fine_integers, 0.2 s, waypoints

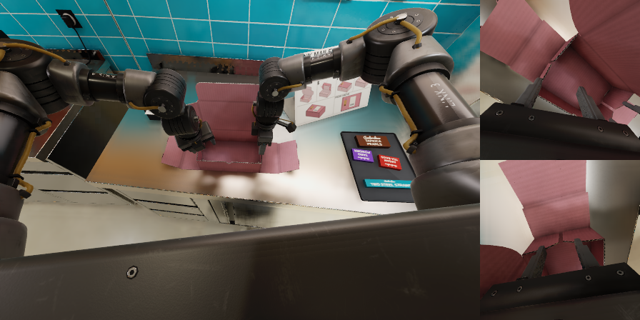R 501 -134 86, 1 0 -100, -99 16 -1, 55. L 500 87 115, 28 -11 -95, 26 -95 19, 68. Base. Camera 115 -7 653, 50 -5 -86, -11 -99 0
50148,-13405,8551,-20355,23818,-104,5528,50029,8750,11538,29319,4310,3909,6775,0,0,0

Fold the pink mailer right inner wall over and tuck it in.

50247,-13498,7967,-20384,23844,-54,5562,51133,10980,10306,30389,-616,5227,6475,-1,0,1
